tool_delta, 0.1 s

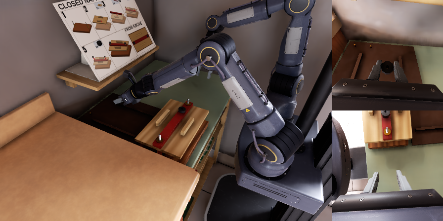R 181 493 917, -16 94 -30, -88 0 47, 44. L -210 586 841, -71 59 38, 47 0 88, 31. Base. Camera 680, 1 61 79, 100 -1 0

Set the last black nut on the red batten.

R500500500 L504494467498499502491 B500500500
